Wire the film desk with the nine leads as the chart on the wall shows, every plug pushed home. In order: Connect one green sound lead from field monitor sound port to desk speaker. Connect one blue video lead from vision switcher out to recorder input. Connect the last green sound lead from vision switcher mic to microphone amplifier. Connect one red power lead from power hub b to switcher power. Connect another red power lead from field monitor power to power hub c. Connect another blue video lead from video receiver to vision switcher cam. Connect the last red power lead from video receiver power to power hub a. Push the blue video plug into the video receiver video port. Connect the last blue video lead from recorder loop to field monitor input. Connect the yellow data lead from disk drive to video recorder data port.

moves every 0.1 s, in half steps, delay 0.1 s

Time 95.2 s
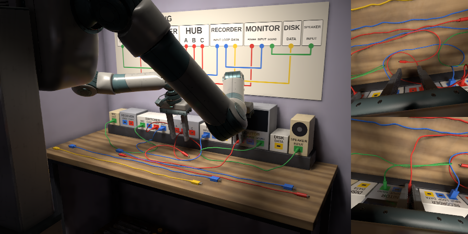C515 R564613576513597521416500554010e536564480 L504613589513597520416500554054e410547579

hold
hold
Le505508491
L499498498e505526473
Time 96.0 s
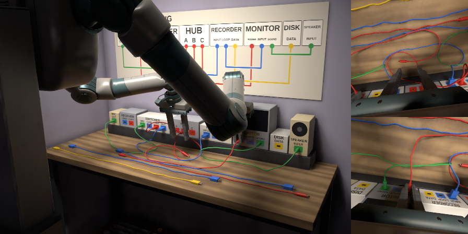C515 R564613576513597521416500554010e536563480 L504612589513597520416500555054e411553573

Le515544432
Le517540431
Le519532435
hold
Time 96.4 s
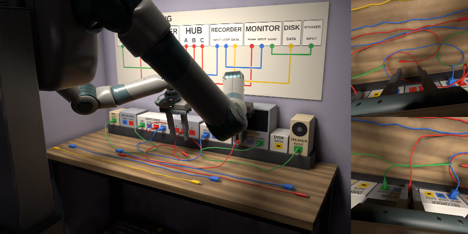C515 R564613576513597521416500554010e536564480 L504612589513597520416500555054e412561562

L496500500
hold
hold
hold
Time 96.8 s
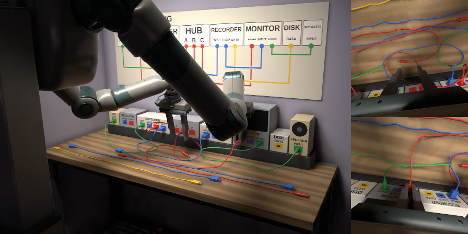C515 R564613576513597521416500554010e535563480 L504612589513597520416500555054e414563557

R497482499502500499510 L495496503501500497475
R493468495502502499500 L489492505
R477454489503512501500 L475486512
R458456483504524504500 L463478516501500497500
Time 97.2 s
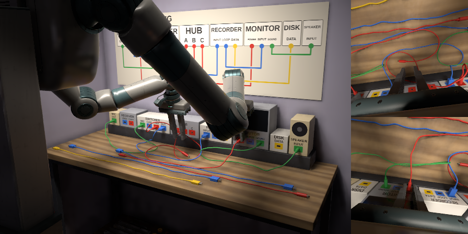C515 R564610576514597522416500555020e536563480 L503612590513597521416500554029e413564557

R445470485506536508500 L449472523504500498500
R440486487509542509500 L439468530504502498500
R439498490509544509500 L434466533505502497500
R440500492509546509500 L429468537
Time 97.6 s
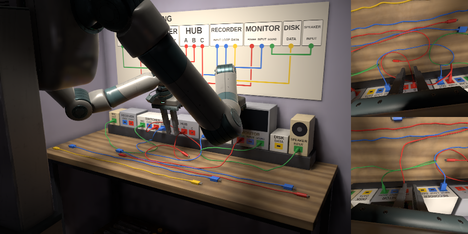C515 R556606574514596523430494571020e532567479 L495607594515596522416500555029e406566560

R442500495508546507500 L428472536505502497500
R442502495510546506500e447532506 L427474536
R444502499509544505500 L427480536505502497500
R444502499509544505500 L425482537505502497500
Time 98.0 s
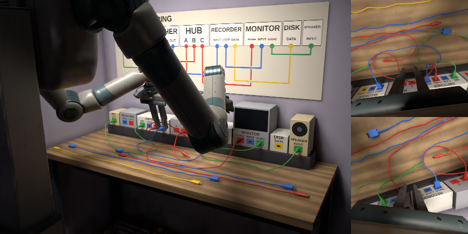C515 R546606573516596524452486586020e523573479 L483603601517595525417500556029e396568564

R445500503508546503500 L423488538505502497500
R446500504510546502500 L423492538503502496500
R447502506509546500500 L423494538503502496500
R449500510509546500500 L423494538505502497500
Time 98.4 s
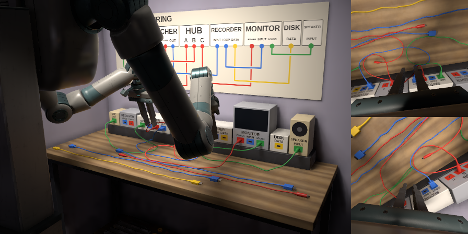C515 R537607573521595524477481595020e512578481 L471601608519594527418500557029e384570567

R452500511507546501500 L423492538505502497500
R452502511506546499500 L425494537505502497500
R453502512506546499500 L425492537505502497500
R453502514506546499500 L425494537505502497500
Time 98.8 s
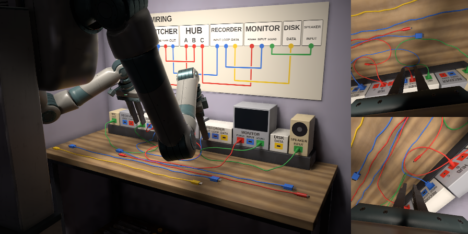C515 R529607575527594522503477597020e500582485 L458600614521593529419500558029e371571570

R456500515505546497500e439500539 L425494537
R457500517505546497500e441498543 L427492536503502496500
R458502519504546498500e440494545 L435494532503502496500
R460506518502546499500e440490550 L446494527504502498500
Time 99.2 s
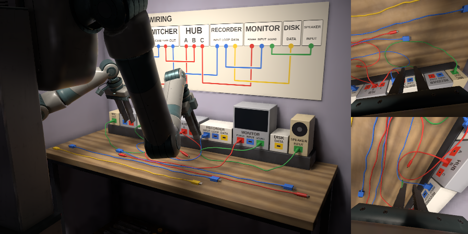C515 R522608579533593516529473592020e489582491 L446599621523592531419500559029e359570571

R461512517498546501500e443482555 L460496518504502498500
R465520515493546504500e449478559 L472496512
R470530512487544506500e459470565 L485496505
R476540510481538512500e471466568
